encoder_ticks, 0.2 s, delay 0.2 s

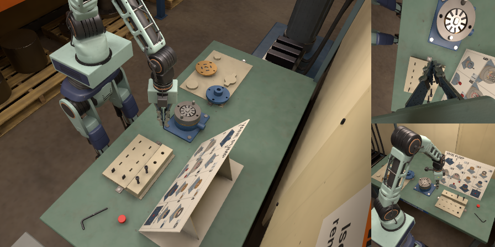R joints 25 24 16 118 -10 40 -125, 437 -89 134, -1 0 -100, 85 52 -1, 3. Torso joints 440. Base. Camera 809 -616 924, -29 55 -78, 86 51 4
2337,2320,2225,3392,1931,2498,631,3,440,0,0,2048

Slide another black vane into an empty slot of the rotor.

2253,2336,2290,3329,1905,2554,614,0,440,0,0,2048
